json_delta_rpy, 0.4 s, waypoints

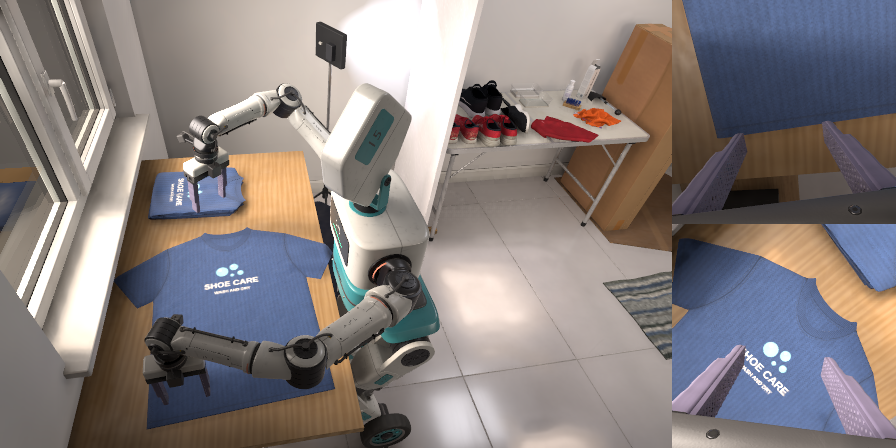R 497 -249 1038, 9 -6 -99, -79 -61 -3, 89. L 592 283 862, 0 0 -100, -100 -1 0, 89. Base. Camera 402 874 1951, -20 -71 -68, -97 23 5

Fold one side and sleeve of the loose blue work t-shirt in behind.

{"right": {"position": {"x": 37.2, "y": -28.3, "z": -78.6}, "rotation": {"roll": 1.6, "pitch": 1.2, "yaw": -12.3}, "grip": 0.61}, "left": {"position": {"x": 3.0, "y": 0.1, "z": -20.6}, "rotation": {"roll": 0.0, "pitch": 0.0, "yaw": -0.1}, "grip": 0.61}, "base": {"forward": 0.1, "left": -0.5, "turn_left": 0.0}}
